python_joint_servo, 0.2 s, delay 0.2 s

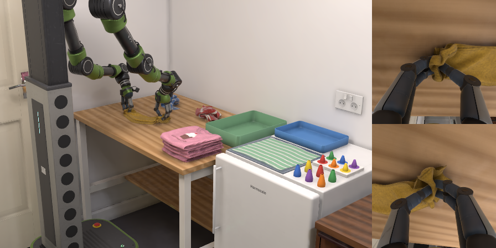R joints -22 32 38 42 -73 79, 560 53 28, 0 0 -100, 34 -94 0, 0, tips 0 -11 143, 12 7 145, -12 6 145. L joints 21 11 69 36 -97 64, 489 306 17, 0 0 -100, -7 -100 0, 0, tips 0 16 143, 12 0 146, -12 0 145. Torso joints 757. Base. Camera -1068 -2205 956, 59 74 -33, 78 -62 0
right.servo_j([-0.392, 0.562, 0.671, 0.731, -1.282, 1.383])
right.gripper.move(0.000)
right.move_thumb(0.000, -0.011, 0.143)
right.move_index(0.012, 0.007, 0.145)
right.move_middle(-0.012, 0.006, 0.145)
left.servo_j([0.362, 0.197, 1.196, 0.632, -1.700, 1.124])
left.gripper.move(0.000)
left.move_thumb(0.000, 0.016, 0.143)
left.move_index(0.012, 0.000, 0.146)
left.move_middle(-0.012, 0.000, 0.145)
torso.move(0.757)
base.move(0.000, 0.000, 0.000)

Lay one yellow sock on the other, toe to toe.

right.servo_j([-0.513, 0.468, 0.979, 0.700, -1.347, 1.651])
right.move_thumb(0.000, 0.016, 0.127)
right.move_index(0.012, -0.016, 0.133)
right.move_middle(-0.012, -0.015, 0.133)
left.servo_j([0.361, 0.198, 1.187, 0.630, -1.691, 1.121])
left.move_thumb(0.000, -0.011, 0.128)
left.move_index(0.012, 0.025, 0.131)
left.move_middle(-0.012, 0.020, 0.132)
base.move(0.000, 0.000, -0.001)
